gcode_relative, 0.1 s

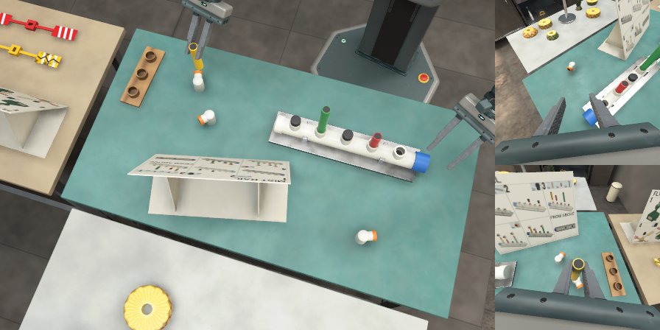R 670 -423 234, 62 -3 -78, -3 -100 2, 23. L 604 315 212, 58 -20 -79, -33 -94 0, 59. Base. Camera 1235 141 1476, -26 -20 -94, -51 86 -4

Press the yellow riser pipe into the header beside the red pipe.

T1 G91 G1 X-7.6 Y22.7 Z2.6 A0.2 B0.3 C1.7 S0.1
